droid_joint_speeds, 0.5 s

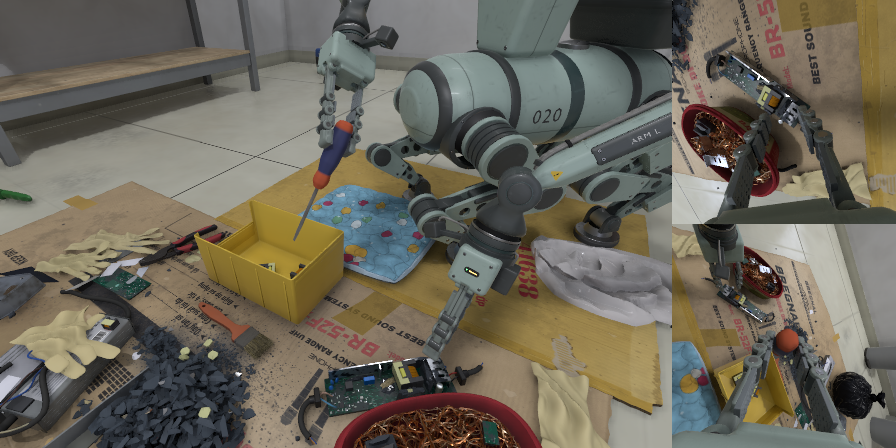R joints 87 4 -134 98 -7 -23 65, 475 191 343, 28 70 -65, 85 13 50, 28. L joints -12 49 -33 90 20 -41 -11, 367 390 92, 32 8 -94, -71 -64 -29, 41. Torso joints 12. Camera 580 699 530, -16 -82 -55, -98 21 -3

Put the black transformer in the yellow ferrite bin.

[0.14, 0.29, -0.13, 0.20, -0.23, -0.04, -0.57, 1.00, 0.42, -0.06, -0.32, -0.08, 0.09, -0.52, -0.54, 0.65, -0.008]
